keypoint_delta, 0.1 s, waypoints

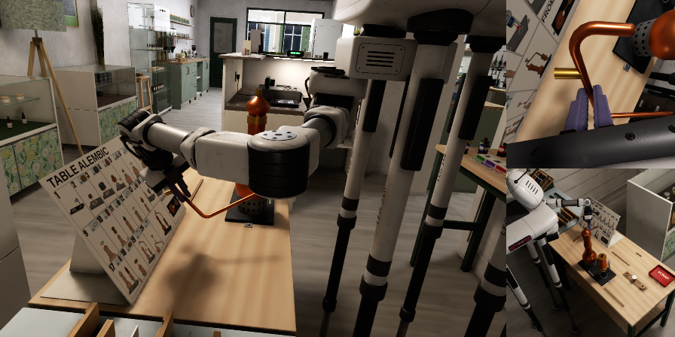R -157 372 768, 35 86 36, 67 -50 55, 9. Base. Camera 511, 2 35 94, 100 -6 0

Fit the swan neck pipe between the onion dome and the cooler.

R490490513506492517497500503 B500500500
